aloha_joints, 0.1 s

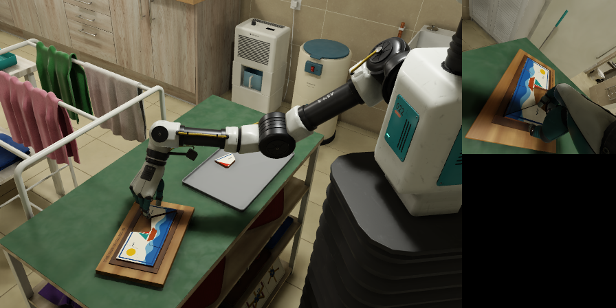R joints 40 14 53 44 -79 -67, 577 -265 39, -1 0 -100, 55 84 -1, 24, tips 15 20 125, 15 73 125, 7 44 66, -10 41 59, -21 40 53. Torso joints 458. Base. Camera 521 627 909, -14 -78 -60, -99 15 4
[0.692, 0.236, 0.929, 0.765, -1.376, -1.171, 0.25, 0.015, 0.020, 0.125, 0.015, 0.073, 0.125, 0.007, 0.044, 0.066, -0.010, 0.041, 0.059, -0.021, 0.040, 0.053, 0.458, 0.000, 0.000, 0.000]

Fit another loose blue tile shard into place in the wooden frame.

[0.690, 0.232, 0.933, 0.762, -1.375, -1.168, 0.09, 0.015, 0.026, 0.124, 0.015, 0.067, 0.124, 0.007, 0.044, 0.066, -0.010, 0.041, 0.059, -0.021, 0.040, 0.053, 0.458, 0.000, 0.000, 0.000]
